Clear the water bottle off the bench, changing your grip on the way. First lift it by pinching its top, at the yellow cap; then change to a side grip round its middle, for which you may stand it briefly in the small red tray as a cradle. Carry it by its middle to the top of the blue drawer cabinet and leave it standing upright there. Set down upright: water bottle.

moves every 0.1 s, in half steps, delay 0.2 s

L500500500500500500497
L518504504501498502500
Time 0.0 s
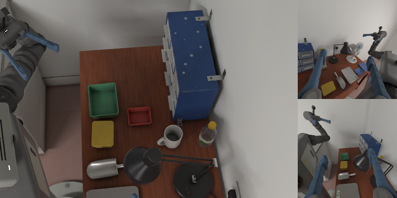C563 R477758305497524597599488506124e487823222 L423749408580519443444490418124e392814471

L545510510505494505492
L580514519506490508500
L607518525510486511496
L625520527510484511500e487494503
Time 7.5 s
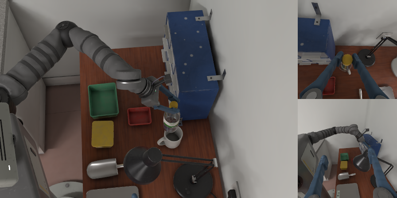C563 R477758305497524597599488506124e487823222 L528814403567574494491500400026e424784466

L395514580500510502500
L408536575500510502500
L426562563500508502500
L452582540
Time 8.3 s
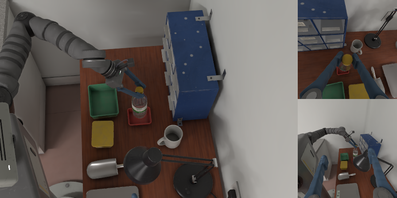C563 R477758305497524597599488506124e487823222 L501829422566574488482500402026e389791477

L500516500
hold
hold
hold
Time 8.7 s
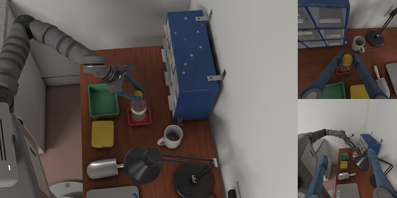C563 R477758305497524597599488506124e487823222 L501835422566574488482500402026e388793477

L503512505
L504526509
L504542509
L501544504
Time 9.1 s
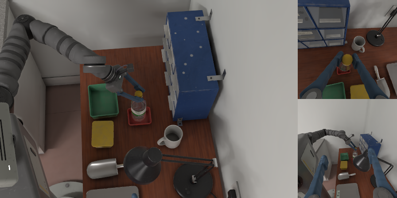C563 R477758305497524597599488506124e487823222 L501836423566574488482500402026e388794477

L500538500
L500528500
L498518500
hold
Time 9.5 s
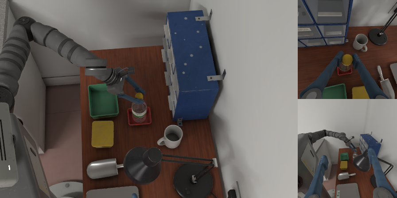C563 R477758305497524597599488506124e487823222 L501844424566574488482500402026e388797476

hold
hold
L500502500500502500540
L500502500500502500540
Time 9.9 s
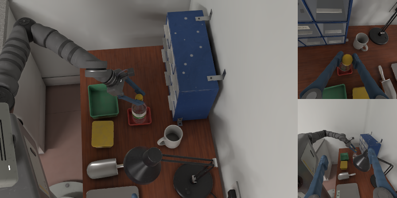C563 R477758305497524597599488506124e487823222 L501845424566574488482500402026e387797476

L500502500500500500540
L500502500500500500540
L500502500500500500540
L502500500500500500540
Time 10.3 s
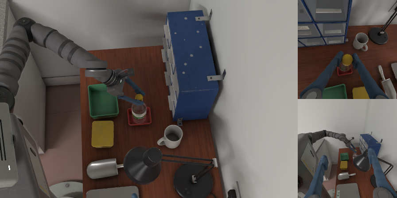C563 R477758305497524597599488506124e487823222 L501845424566574487481500402026e387797476

L500500500500500500536
hold
L500500500
hold
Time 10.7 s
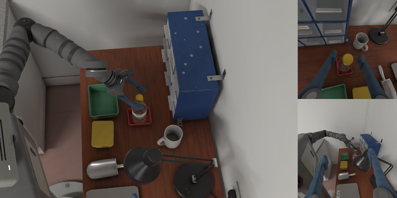C563 R477758305497524597599488506124e487823222 L501845424566574487481500402068e387797476

hold
hold
L500502500500500498500
L502514500498502489500
